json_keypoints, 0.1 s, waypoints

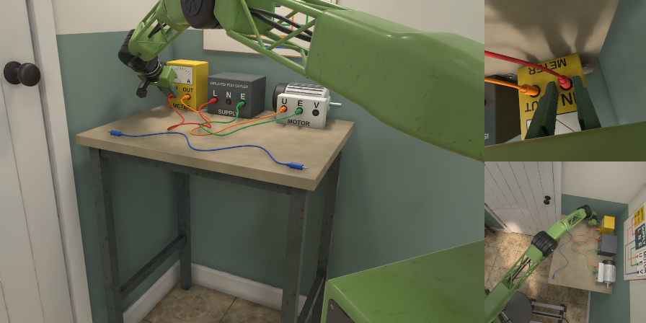R 1268 116 53, 51 -54 -67, 72 69 0, 24. Base. Camera -90 436 336, 86 -37 -35, -39 -92 3
{"arm": {"points": [1206.5, 180.3, 133.2, 1252.0, 100.8, 52.6, 1284.0, 131.3, 52.6]}, "base": [0.0, 0.0, 0.000]}

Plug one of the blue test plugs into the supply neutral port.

{"arm": {"points": [1175.1, 195.5, 161.3, 1229.9, 120.1, 82.6, 1258.5, 153.7, 82.6]}, "base": [0.1, -0.1, -0.001]}
